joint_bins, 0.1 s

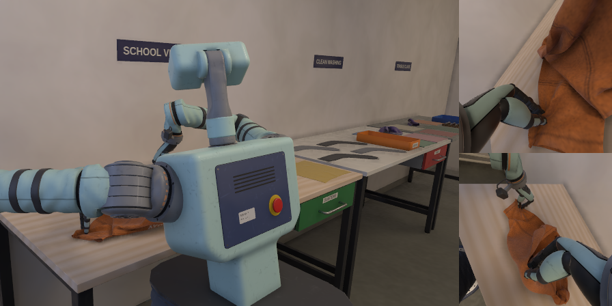R joints 95 53 -54 128 133 -123 118, 383 -77 969, -38 -14 -91, 86 29 -41, 0, tips 12 30 105, 17 41 105, 5 43 106. L joints 81 64 -77 121 64 -70 87, 516 129 814, 0 0 -100, -94 35 0, 0, tips 13 -31 106, 18 -41 105, 5 -41 106. Torso joints 161. Base. Camera -535 624 1336, 67 -70 -24, -71 -70 5

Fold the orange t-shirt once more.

126 126 124 131 128 130 130 0 128 128 128 128 128 128 128 128 128 128 128 128 128 128 128 128 0 128 128 128 128 128 128 128 128 128 128 128 128 128
